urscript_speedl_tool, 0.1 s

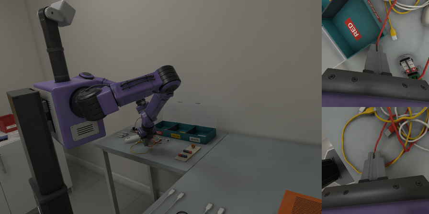R -150 530 1183, -23 89 39, 87 0 50, 2. L -132 481 1452, 33 94 -8, -94 32 -12, 2. Base. Camera 573, -3 26 96, 99 12 0

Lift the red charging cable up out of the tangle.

speedl(in_tool([0.000, 0.000, 0.000, 0.00, 0.00, 0.00]), a=5) # right
rq_move(255) # right
speedl(in_tool([-0.019, 0.003, -0.014, 0.06, -0.08, -0.06]), a=5) # left
rq_move(255) # left
set_base([0.000, 0.000, 0.00])
